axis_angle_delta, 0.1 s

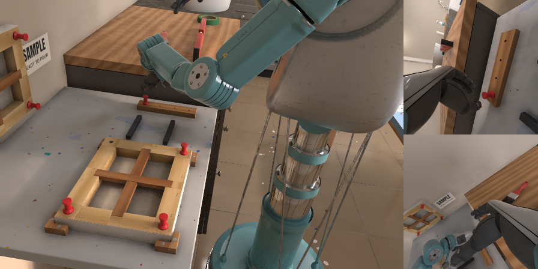R 460 -44 348, 7 87 -49, 86 -30 -41, 96, tips 15 -12 123, 21 106 124, 4 106 125. L 540 49 82, 50 0 -86, 0 100 0, 28, tips 15 -26 124, 24 -68 125, 7 -69 125. Base. Camera -25 917 579, 31 -78 -54, -90 -43 10

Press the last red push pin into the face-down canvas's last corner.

right position: 0.0 0.0 0.0
left position: 0.0 0.0 -1.8; rotation: -0.42 0.90 0.14 0.1; gripper: 2.8; thumb: 0.0 0.0 0.0; middle: 0.0 0.0 0.0
